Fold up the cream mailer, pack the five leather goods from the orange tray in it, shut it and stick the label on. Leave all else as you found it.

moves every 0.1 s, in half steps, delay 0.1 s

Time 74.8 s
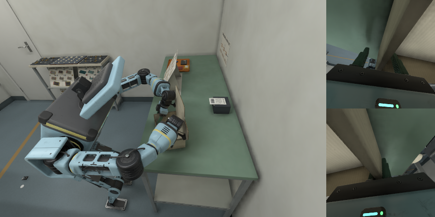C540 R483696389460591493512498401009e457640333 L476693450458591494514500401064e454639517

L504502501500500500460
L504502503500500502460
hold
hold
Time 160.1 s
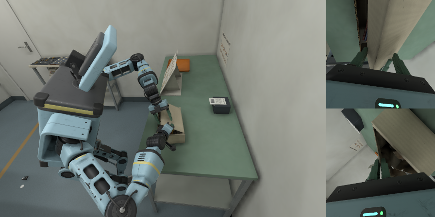C540 R500669410536538585447583486006e453644291 L493668418532589466594466501071e449607508

R491514502496498484500 L496516501
L498508499
R496504501497498497500 L500502500
hold
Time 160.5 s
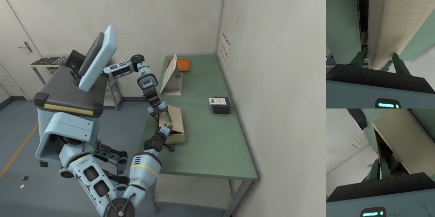C540 R498671410541533585457589486006e451649291 L491671418533588467594466501071e449609509

hold
R498502501496498499524 L502506501500500516500
L502510501499500529500
R502496492 L500510500498500522500
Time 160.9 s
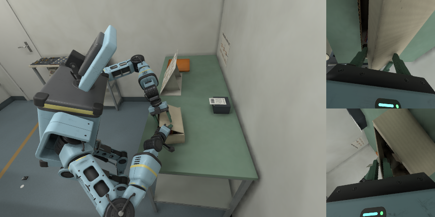C540 R498671410541534585457589485022e451649291 L491671418526590466596472501072e449609508

R503492480e496472483 L500510500
R504492453e483456462
R505496431
R508496421494506498500
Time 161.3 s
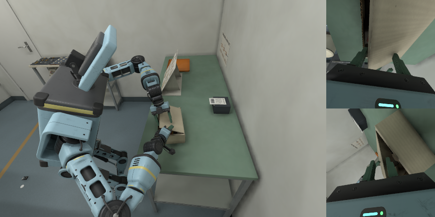C540 R498670403540535585458589483030e449644287 L491672418521592466598478501071e450610507

R511494426488512499500
R518488439485514500500
R525480451485514502500
R532470463485516502500
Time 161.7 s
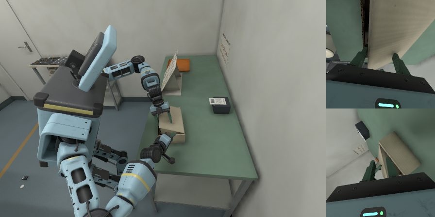C540 R501668388547542578456588480030e441634278 L491672418521592466598478501071e450610507

R536464472485514502500
R524476486491508502500
hold
R502500499500502500500
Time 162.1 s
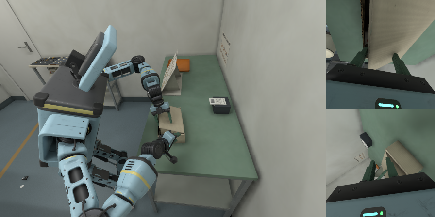C540 R507662383552549570453585476030e442630277 L491672418521592466598478501071e450610507

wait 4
R502502501
hold
hold
hold
L490510499501500502518
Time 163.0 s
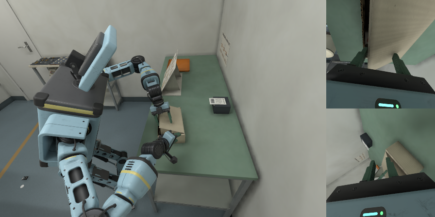C540 R507663383553549569453585476030e442630277 L491672418521592466598478501071e450610507

L480516499e500500500
L482516499499500504500e500502500
L492514500500500506500
L492514500501500513500
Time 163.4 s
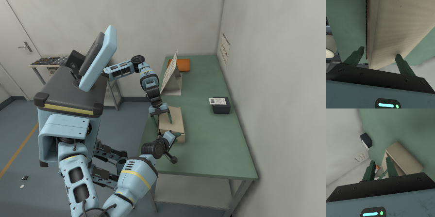C540 R507663383553549569453585476030e442630277 L489674418521592466598478501090e449610508

L492514500500500516500
L494514500499500520500
L496514499500500525500
L498512499499500527500
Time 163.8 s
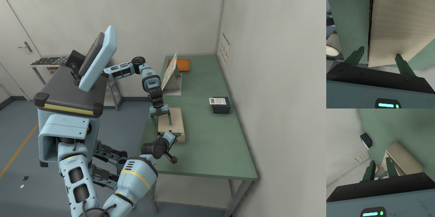C540 R507663383553549569453585476030e442630277 L488676418511593466599489501089e450612506

L498508499500500525500
L500508500500500515500
L500510500
L500512500
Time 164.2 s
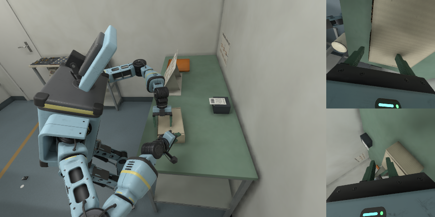C540 R507663383553549569453585476030e442630277 L487677418496594466600504501089e452615504

hold
hold
hold
R502500501
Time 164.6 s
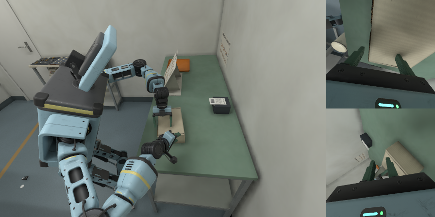C540 R507663383553549569453585476030e442630277 L487678418497594466600504501089e452615504

L501486502499500502460
L503446503501500502460
L523428516499502496460
L552448538496504484460
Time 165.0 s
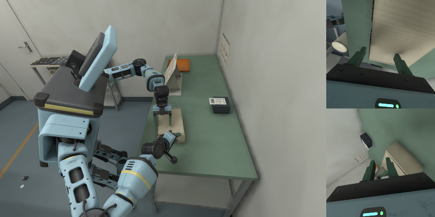C540 R508663383553549569453585476030e442630277 L488673419496594466600504501073e451613504

L572478556493506478472e483496533
L583496563492506475500e483506533
L585504563492506473500
L585504563494506474500
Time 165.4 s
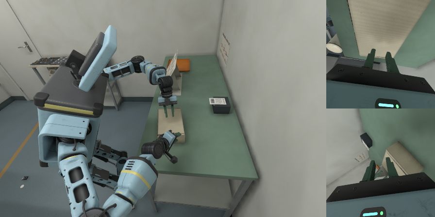C540 R507663383553549569453585476030e442630277 L502666429509592462599490498030e448611510

L583502561494506474500
L583504563492506473500
L585504563492504473500
L585502563493504471500
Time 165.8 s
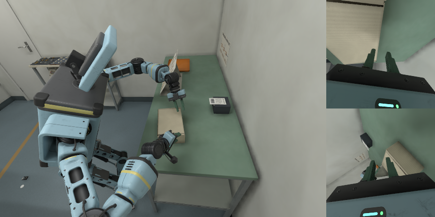C540 R507663383553549569453585476030e442630277 L520667443524587457595470494030e446617514

L571502554496504476500
L548502537496504484500
L528500518498502491500
L513500507499500496500
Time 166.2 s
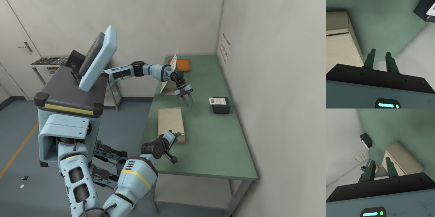C540 R507663383553549569453585476030e442630277 L535667454536580452589456492030e446622514

L504498501
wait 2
L500500500
hold
L499500504
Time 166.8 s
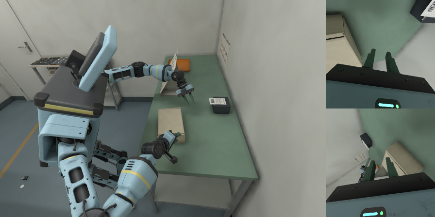C540 R507663383553549569453585476030e442630277 L537667455538579451588453492030e446623514

L498500508 B500500498
L495500511500498500500 B500499496
L495500513 B501499494
L493500519500496498500 B501499493
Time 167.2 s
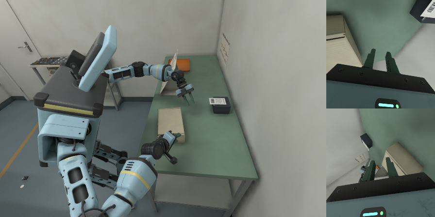C540 R507663382554549569453585477030e441630276 L537667456538579451588453492030e446623515

L492502523500496500500e487492519 B501499491
L490502526500496500500 B501498490
L489498528500496500500 B501498489
L487500532500496500500 B501497487
